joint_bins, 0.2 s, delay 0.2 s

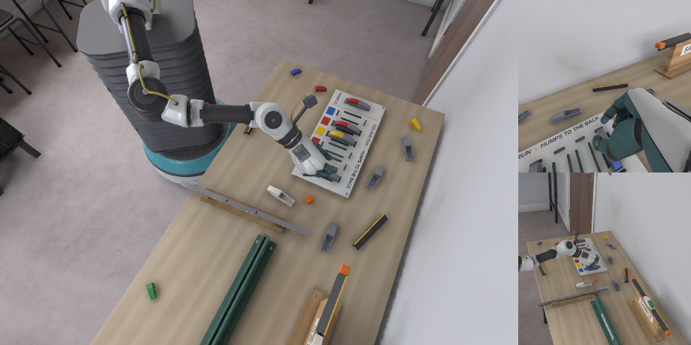R joints 0 71 83 27 -41 114, 510 -691 85, 66 7 -75, 13 -99 2, 11, tips 16 28 124, 15 66 126, 6 44 74, -10 40 66, -21 39 60. Torso joints 241. Base. Camera 270 -1055 825, 5 45 -89, 98 -17 -4

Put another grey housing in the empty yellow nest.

127 129 129 128 128 130 30 128 128 128 128 128 128 128 128 128 128 128 128 128 128 128 128 129 94 121
